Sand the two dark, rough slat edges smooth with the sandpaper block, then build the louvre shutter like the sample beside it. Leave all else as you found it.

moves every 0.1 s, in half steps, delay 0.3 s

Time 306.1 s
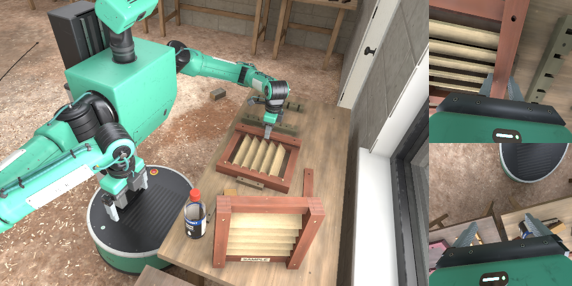C542 R448665373500600501546499589110e372633325 L563700488500600499536501593034e543677573

L498522501e499492507
L498526501e498494505
L498520501e499492507
L498510501e501488506
L498512501e500494504
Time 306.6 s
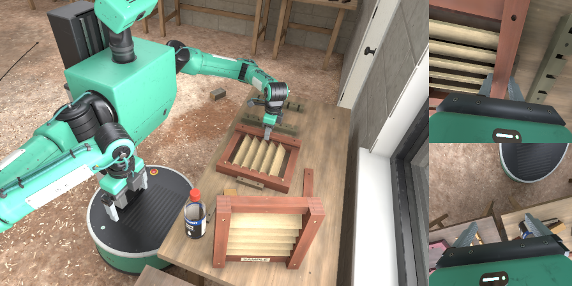C542 R448665373499600501546499589110e372633325 L563703488500600499536501593034e543673575

hold
hold
hold
L498504501
L498500501500500500510e502488503
L498498501
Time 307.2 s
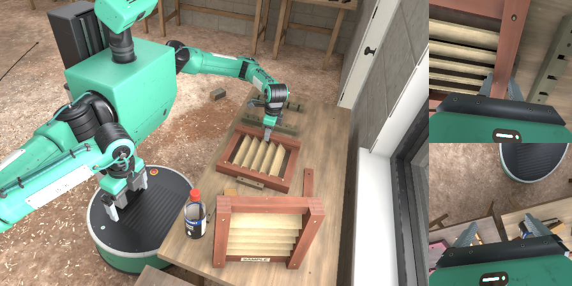C542 R448665372500600501546499589110e372633325 L563703488500600499536500593034e544671576

hold
hold
L498496501
L498486501e504490500
L498476501e508478502
L498472501e510472501
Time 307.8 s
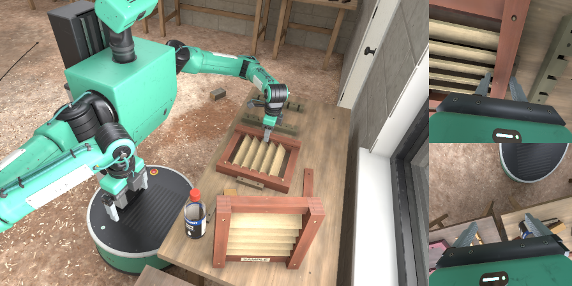C542 R448665372500600501546499589110e372633325 L563703488500600500536500593044e544669576

L501474502e507478501
L499484503
hold
L498498501
L500498500500500500460
